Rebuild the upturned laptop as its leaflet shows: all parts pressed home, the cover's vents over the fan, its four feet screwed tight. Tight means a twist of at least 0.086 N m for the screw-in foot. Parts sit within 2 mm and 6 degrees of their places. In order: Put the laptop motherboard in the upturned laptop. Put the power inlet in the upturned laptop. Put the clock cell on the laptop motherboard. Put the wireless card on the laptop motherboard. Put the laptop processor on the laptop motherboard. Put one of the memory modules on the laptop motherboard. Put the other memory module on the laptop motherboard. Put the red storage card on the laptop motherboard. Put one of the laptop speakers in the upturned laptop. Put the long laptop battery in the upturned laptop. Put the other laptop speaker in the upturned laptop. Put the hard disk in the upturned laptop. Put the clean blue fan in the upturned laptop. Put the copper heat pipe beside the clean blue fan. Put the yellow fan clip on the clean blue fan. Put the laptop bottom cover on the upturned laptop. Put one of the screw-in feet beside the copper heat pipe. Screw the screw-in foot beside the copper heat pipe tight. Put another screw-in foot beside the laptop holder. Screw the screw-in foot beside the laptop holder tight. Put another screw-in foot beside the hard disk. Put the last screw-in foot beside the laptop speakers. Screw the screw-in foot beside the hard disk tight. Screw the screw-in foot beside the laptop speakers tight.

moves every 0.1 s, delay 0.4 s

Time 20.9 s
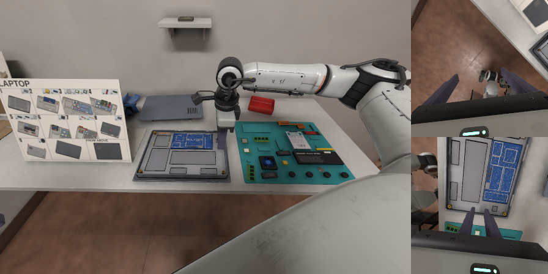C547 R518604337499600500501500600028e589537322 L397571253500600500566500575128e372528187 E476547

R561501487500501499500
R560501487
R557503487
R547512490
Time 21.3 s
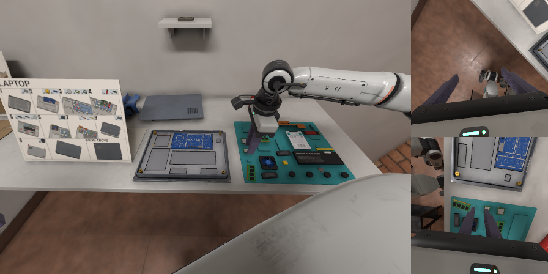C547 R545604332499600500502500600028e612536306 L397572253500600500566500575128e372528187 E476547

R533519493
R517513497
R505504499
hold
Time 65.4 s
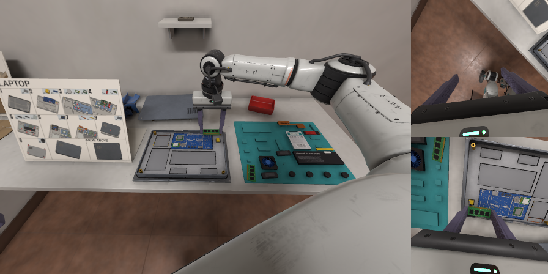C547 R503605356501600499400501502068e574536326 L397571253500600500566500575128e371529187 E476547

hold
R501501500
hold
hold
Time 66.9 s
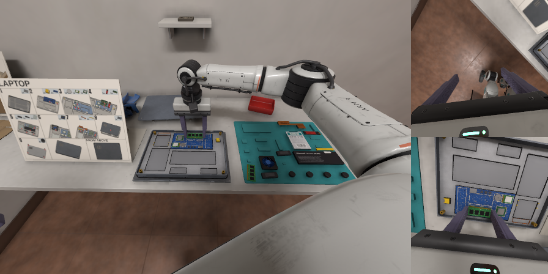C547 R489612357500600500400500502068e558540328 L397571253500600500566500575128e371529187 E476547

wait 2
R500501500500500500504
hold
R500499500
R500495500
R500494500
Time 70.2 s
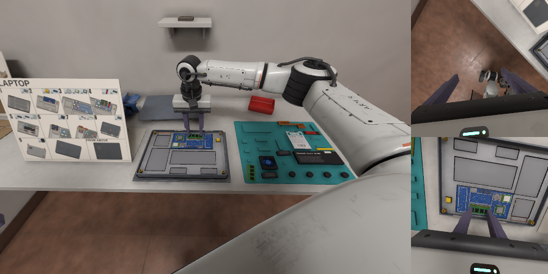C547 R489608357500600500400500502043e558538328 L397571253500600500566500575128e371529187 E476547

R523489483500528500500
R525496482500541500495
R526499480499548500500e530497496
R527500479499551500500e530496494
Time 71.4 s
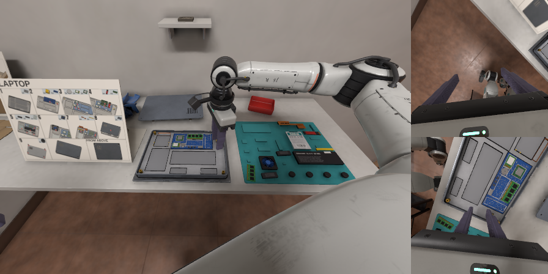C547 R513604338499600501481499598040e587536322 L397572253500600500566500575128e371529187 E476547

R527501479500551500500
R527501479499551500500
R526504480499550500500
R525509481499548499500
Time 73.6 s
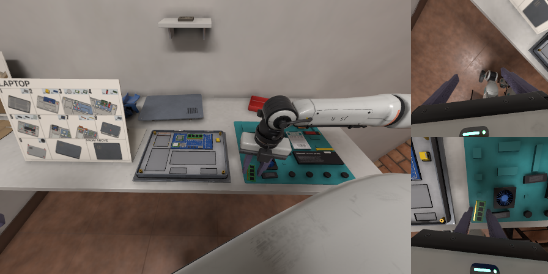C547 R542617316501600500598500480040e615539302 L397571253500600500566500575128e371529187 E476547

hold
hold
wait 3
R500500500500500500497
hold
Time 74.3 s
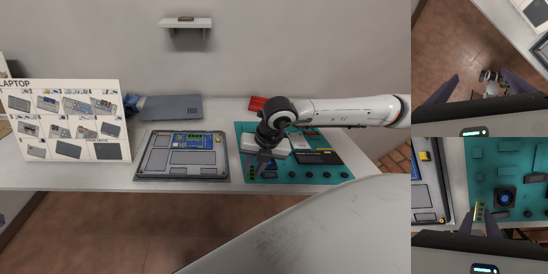C547 R542617316500600500598500480030e615540302 L397571253500600500566500575128e371529187 E476547

hold
R500490500
R498480501
R490474506500497500500e493491509
R479474512500490500500
R467482520500475500500
R459492525499460500500
R453497528499451500500e454498533
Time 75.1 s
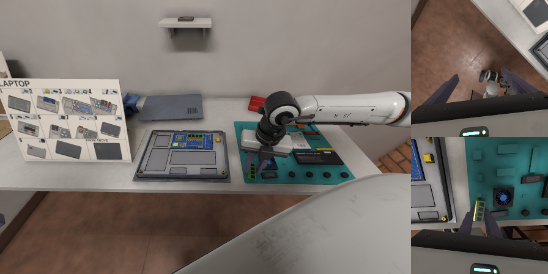C547 R542612316500600500598500480030e615539302 L397571253500600500566500575128e371529187 E476547

R450499530500447500500e451497530
R449500531501446501500e450499524
R450501530501447501500e450500520
R451502530501448501500
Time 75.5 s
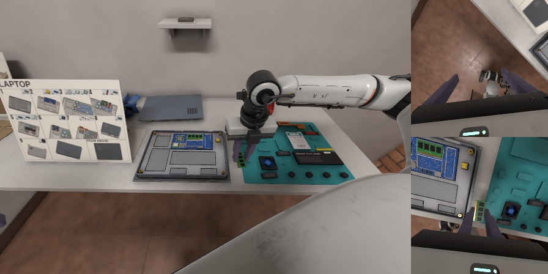C547 R529605324500600500599500516030e603537314 L397572253500600500566500575128e371529187 E476547

R453503529501450501500
R461508524501463501500
R473513517501478501500
R487514509501490501500
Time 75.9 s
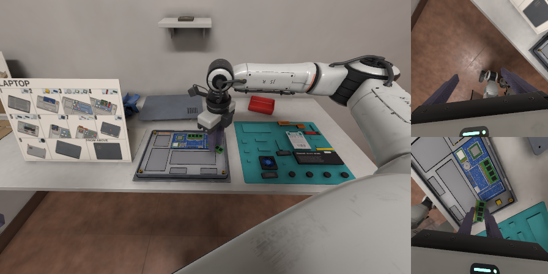C547 R507604337501600499557500582030e580536325 L397571253500600500566500575128e371529187 E476547

R496511504
R500506501
hold
hold
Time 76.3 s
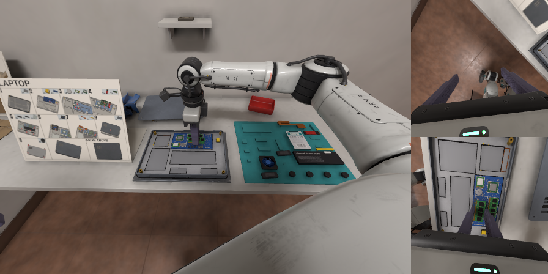C547 R490607347501600499504501600030e562537328 L397571253500600500566500575128e372529187 E476547

hold
hold
hold
hold
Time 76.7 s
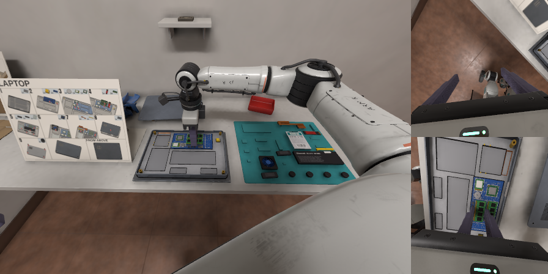C547 R489610348500600500502500600030e561539328 L397571253500600500566500575128e371529187 E476547

R499501500
R499503500
R500504500
R500503500
R500503500
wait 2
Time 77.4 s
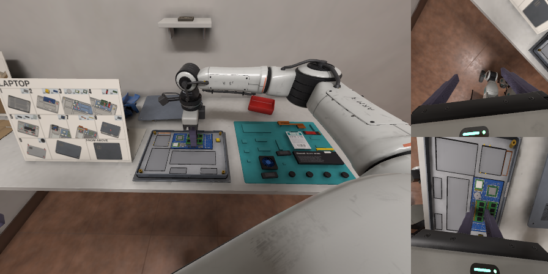C547 R489611348500600500502500600030e561539328 L397571253500600500566500575128e371529187 E476547

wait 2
R500501500500499500504
hold
R500499500
R500497500
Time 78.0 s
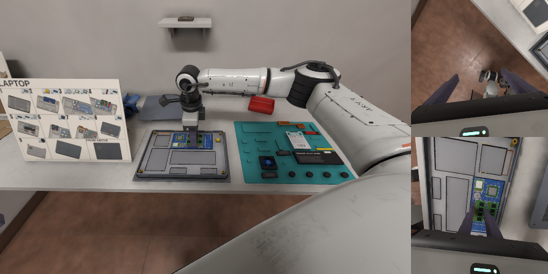C547 R489612348500600500502500600030e561540328 L397571253500600500566500575128e371529187 E476547

R500496500
hold
hold
hold
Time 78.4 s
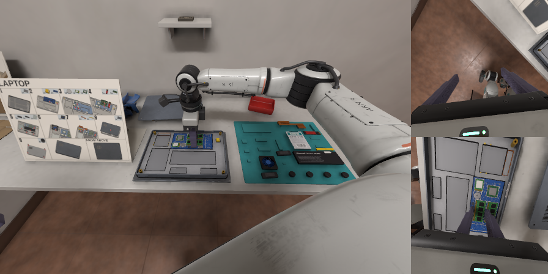C547 R489612348500600500501500600034e561540328 L397571253500600500566500575128e371529187 E476547

R500500500500500500474
hold
hold
hold
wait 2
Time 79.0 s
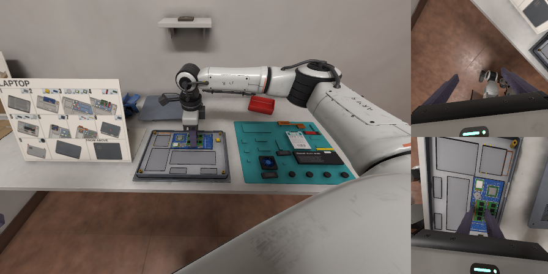C547 R489611348500600500501500600034e561539328 L397571253500600500566500575128e371529187 E476547

R500501500
R500504500
R500507500
R500508500
R500508500
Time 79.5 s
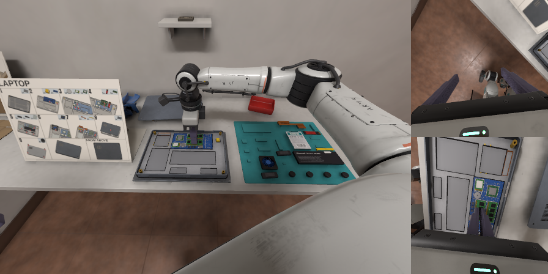C547 R489611348500600500501500600005e561539328 L397571253500600500566500575128e371529187 E476547

hold
hold
R500497500
R500487500
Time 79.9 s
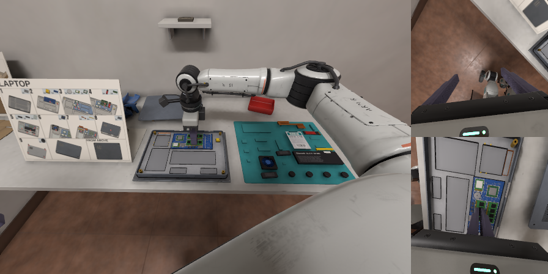C547 R489612348500600500501500600005e561540328 L397571253500600500566500575128e371529187 E476547

R500486500
hold
R500499500
hold
R503498501500501500540
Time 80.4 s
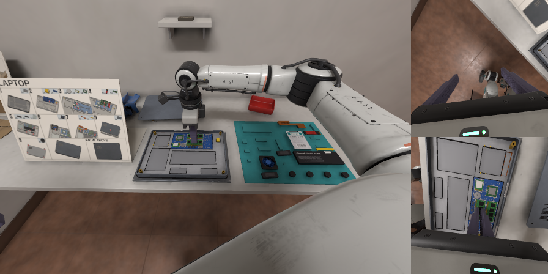C547 R489608348500600500501500600005e561539328 L397571253500600500566500575128e371529187 E476547

R519492503500505500540
R538487505500509500540
R554490508500515500540
R564497509500521500540
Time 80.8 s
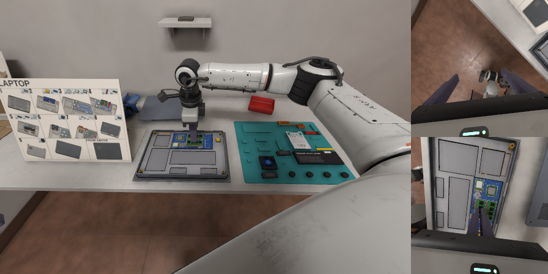C547 R489608348500600500501500600005e561538328 L397571253500600500566500575128e371529187 E476547

R568500509499524500540
R568500509499523499540e551497479
R567500509500523499521e547496475
R567500509500523499500e544498472
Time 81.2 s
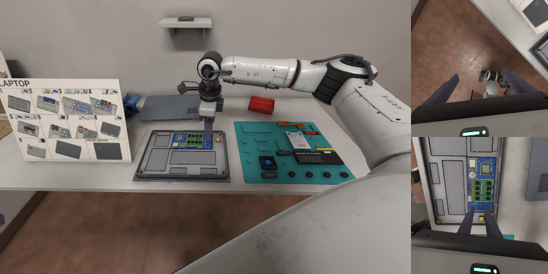C547 R507604351500600501519499598041e575536326 L397571253500600500566500575128e371529187 E476547

R568501509499523499500
R568500510499523500500
R568500510500524500500
R568500509500524499500
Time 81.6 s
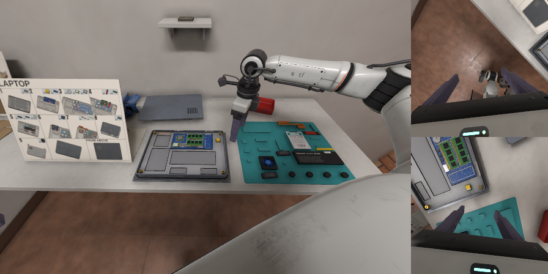C547 R537604354500600501553500585090e599536316 L397571253500600500566500575128e371529187 E476547

R567500509500523499500
R567500510500523499500
R568500510500523499500
R568500509500523499500
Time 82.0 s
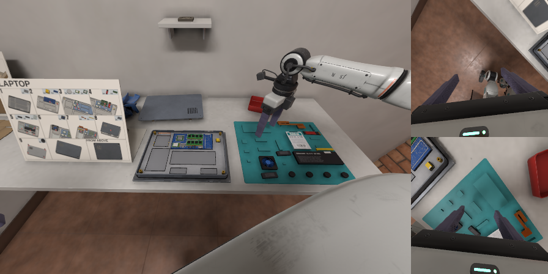C547 R567604359499600500579501561090e615536303 L397572253500600500566500575128e371529187 E476547

R567501509500523499500
R565505509500522499500
R551515508500518499500
R534524506501514499500
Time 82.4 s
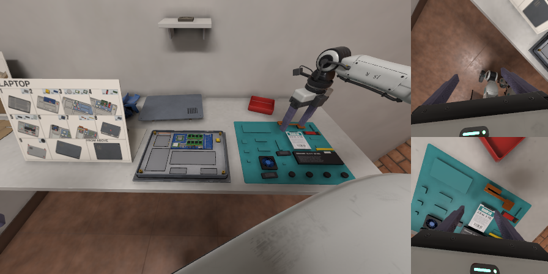C547 R597604363499600500596501530090e622536293 L397572253500600500566500575128e371529187 E476547

R517518504
R506507501501502499500
hold
hold
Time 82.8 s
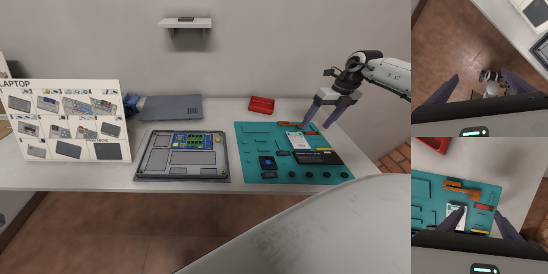C547 R622608366499600499600501499090e624536291 L397572253500600500566500575128e371529187 E476547

hold
hold
hold
R498500500500500500496
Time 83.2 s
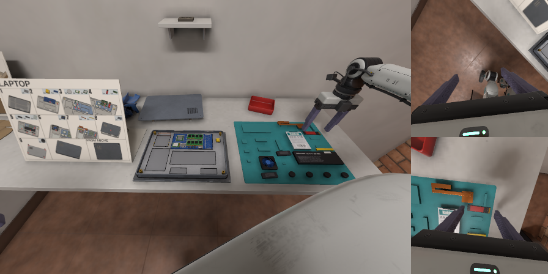C547 R625612367500600500600500495090e623537292 L397572253500600500566500575128e371529187 E476547

R498500501
R499502501
R499504500500500500506
R500509500
R500513500
R500511500
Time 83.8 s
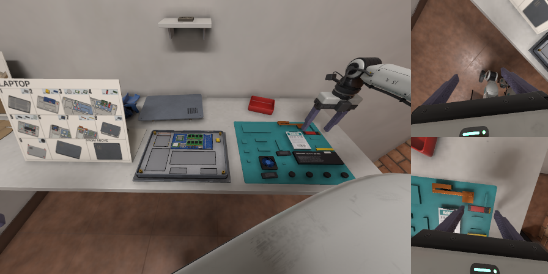C547 R624612367500600500600500495090e623537292 L397572253500600500566500575128e371529187 E476547

R500507500
hold
hold
hold
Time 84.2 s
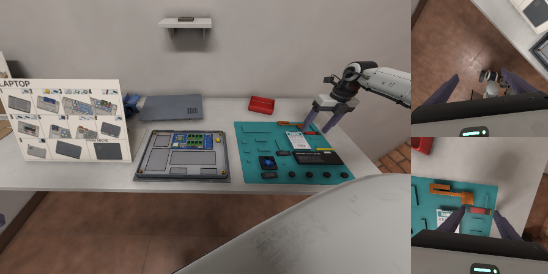C547 R624615367500600500600500495086e623538292 L397572253500600500566500575128e371529187 E476547

R500500500500500500487
hold
hold
hold
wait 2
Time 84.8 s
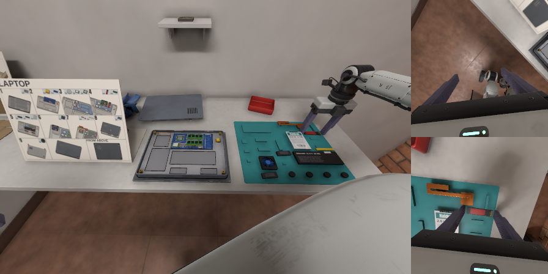C547 R624617367500600500600500495086e623538292 L397572253500600500566500575128e371529187 E476547

R500500500500500500497
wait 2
R500490500
R498480500500499500500
R485473498500497500500
R468473496500493500500
R451482493499484500500
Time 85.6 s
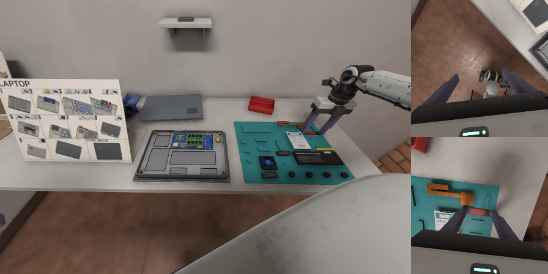C547 R624617367500600500600500495076e623538292 L397572253500600500566500575128e371529187 E476547

R438492492499476500500
R432498492500473500500
R431500491500473500500e490498514 Le501500500
R431501490499473501500e488498519
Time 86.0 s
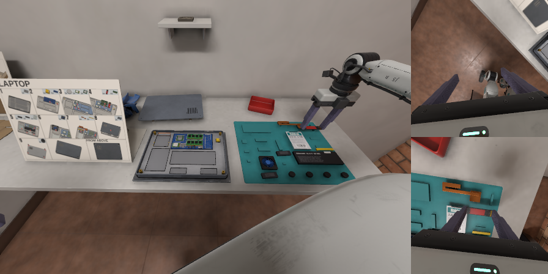C547 R617607366500600501600500501076e624536291 L397572253500600500566500575128e371529187 E476547

R431500491499472501500e483500523
R432501491499472501500e479501526
R432500491499473501500e475500528
R432500491500473501500e470499530
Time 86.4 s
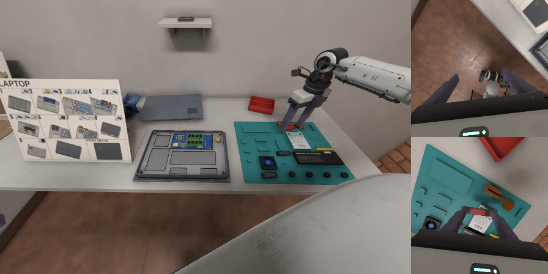C547 R589605362501600501592499538076e622536294 L397572253500600500566500575128e371529187 E476547

R432500491500473500500e465499530
R432500491500473500500e460499530
R432500491500473501500
R432501491500473501500
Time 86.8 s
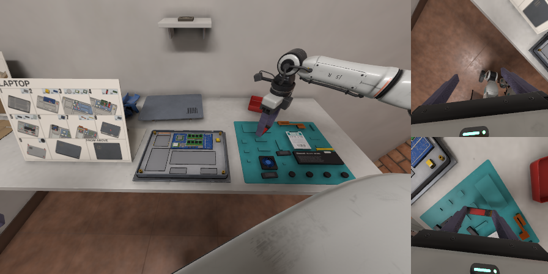C547 R559605358500600500569500573076e612536306 L397571253500600500566500575128e371529187 E476547

R434503491500474501500
R445508493500480501500
R460513495500487501500
R479514498500494501500
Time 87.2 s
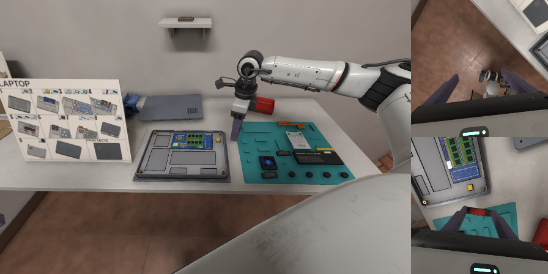C547 R529605354501600500533499594076e595536319 L397571253500600500566500575128e371529187 E476547

R494511499
R500505500
hold
hold
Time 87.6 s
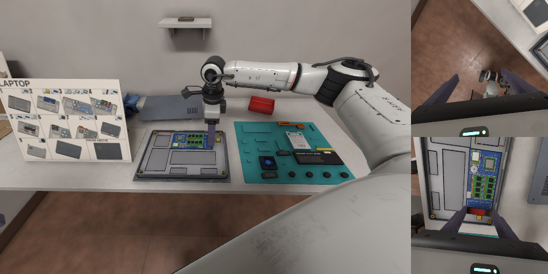C547 R505608351501600500503500600076e575538326 L397572253500600500566500575128e372529187 E476547

hold
hold
hold
R500501500
R500502499
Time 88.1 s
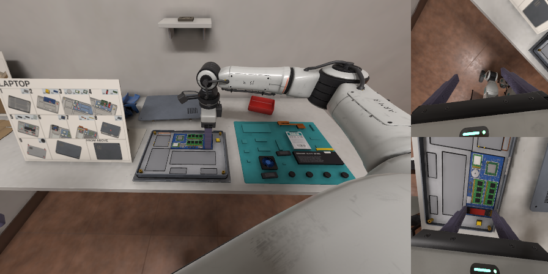C547 R503611351500600500502500600076e574539326 L397572253500600500566500575128e371529187 E476547

R501503499
R501503500
R500503501
R500503500
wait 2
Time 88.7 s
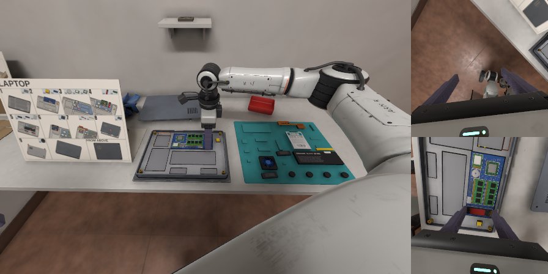C547 R503612351500600500502500600076e574540326 L397572253500600500566500575128e371529187 E476547

R500501500500500500504
hold
R500499500
R500496500
R500494500
hold
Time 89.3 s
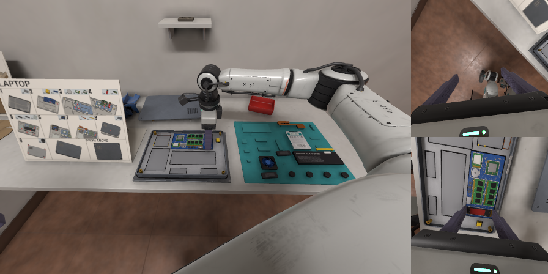C547 R503612351500600500502500600076e574540326 L397572253500600500566500575128e371529187 E476547

hold
hold
hold
hold
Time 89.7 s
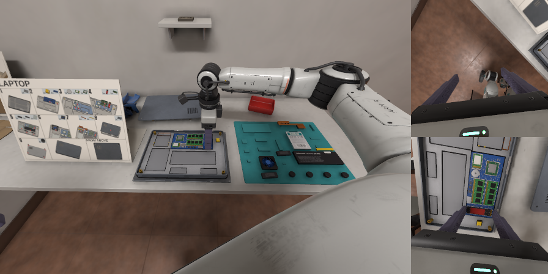C547 R503611351500600500502500600080e574539326 L397572253500600500566500575128e371529187 E476547

R500500500500500500460
R500500500500500500460
R500500500500500500460
hold
R500500500500500500460
R500500500500500500470
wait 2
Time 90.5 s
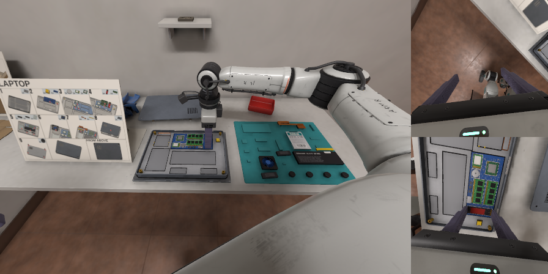C547 R503611351500600500502500600061e574539326 L397572253500600500566500575128e371529187 E476547

hold
hold
R500501500
R500504500
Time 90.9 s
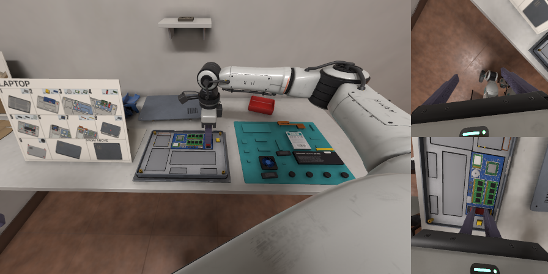C547 R503611351500600500502500600020e574539326 L397572253500600500566500575128e371529187 E476547

R500507501
R500508501
R500508500
hold
hold
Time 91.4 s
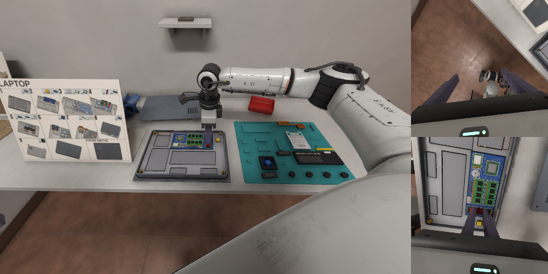C547 R503612351500600500502500600020e574540326 L397572253500600500566500575128e371529187 E476547

R500496500
R500487500
R500486500500500500500
hold
hold
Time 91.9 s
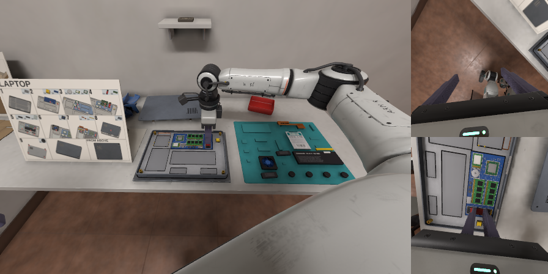C547 R503612351500600500502500600020e574540327 L397572253500600500566500575128e371529187 E476547

hold
R511492492500505500540e512492498
R524486483500511500540
R537489475500523500540
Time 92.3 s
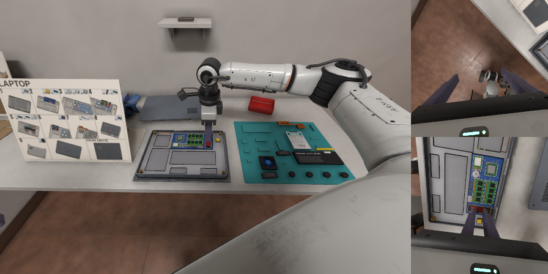C547 R503608351500600500502500600020e574538326 L397571253500600500566500575128e371529187 E476547

R546496468500535500540
R550499465499540500534
R550500464499541500500
R551501464499541500500
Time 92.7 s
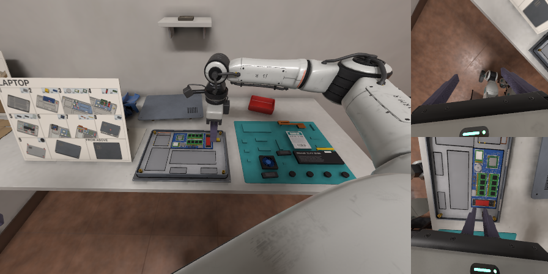C547 R510604346500600501514500599026e580535325 L397571253500600500566500575128e371529187 E476547

R551501464499542499500
R551502464499542499500
R549505465499539499500
R539514473499532500500
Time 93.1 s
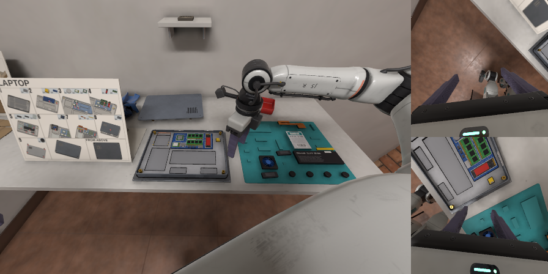C547 R532603331499600501567500574071e602535314 L397571253500600500566500575128e371529187 E476547

R526521482499523500500
R513515491499512499500
R504505497
hold
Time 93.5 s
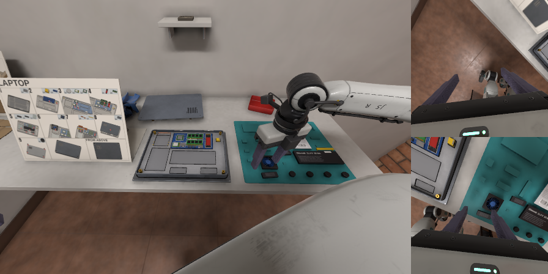C547 R553605316500600501597500523071e622536293 L397571253500600500566500575128e371529187 E476547

hold
hold
hold
hold
